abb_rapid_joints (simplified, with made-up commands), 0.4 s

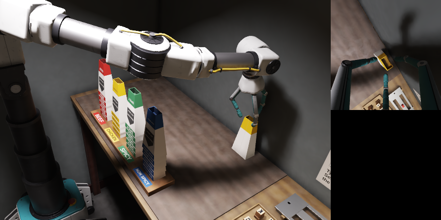R joints 72 49 -74 39 -96 67 -130, 718 -509 990, 26 0 -97, 46 -88 12, 62, tips 0 -37 200, 33 19 200, -32 19 200. Torso joints 513. Base. Camera -37 -1039 1616, 46 67 -58, 84 -55 3
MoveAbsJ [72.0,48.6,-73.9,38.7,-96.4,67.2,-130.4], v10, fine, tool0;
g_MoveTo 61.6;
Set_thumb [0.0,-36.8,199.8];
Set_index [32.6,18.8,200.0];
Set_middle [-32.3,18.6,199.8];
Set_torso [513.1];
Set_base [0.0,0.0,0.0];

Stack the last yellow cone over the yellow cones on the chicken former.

MoveAbsJ [69.3,46.9,-73.7,35.8,-95.8,64.2,-131.6], v100, fine, tool0;
g_MoveTo 35.5;
Set_thumb [0.0,-20.9,197.8];
Set_index [17.1,9.8,198.0];
Set_middle [-16.9,9.5,197.8];
Set_base [-0.1,0.1,0.0];
